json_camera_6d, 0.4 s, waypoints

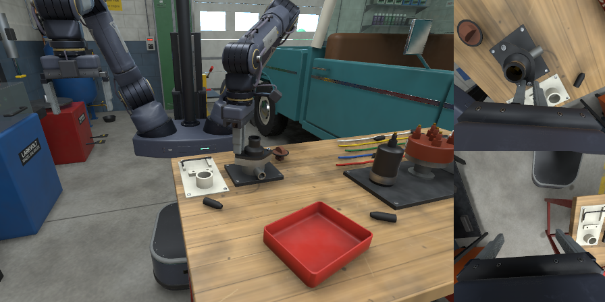R -359 -110 607, 0 91 41, 96 -11 25, 110. L 32 -10 650, 0 91 42, -37 39 -85, 15. Base. Camera 1187, 0 -91 -41
{"right": {"position": [-0.359, -0.110, 0.607], "rotation": [-0.271, -0.399, 0.876, 0.963, -0.110, 0.248], "gripper": 0.110}, "left": {"position": [0.032, -0.010, 0.650], "rotation": [0.930, 0.153, -0.335, -0.369, 0.386, -0.846], "gripper": 0.015}, "base": [0.000, 0.000, 0.000]}

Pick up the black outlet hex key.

{"right": {"position": [-0.359, -0.110, 0.607], "rotation": [-0.271, -0.399, 0.876, 0.963, -0.110, 0.247], "gripper": 0.110}, "left": {"position": [0.021, -0.043, 0.647], "rotation": [0.984, -0.073, 0.163, 0.178, 0.474, -0.862], "gripper": 0.013}, "base": [0.000, 0.000, 0.000]}
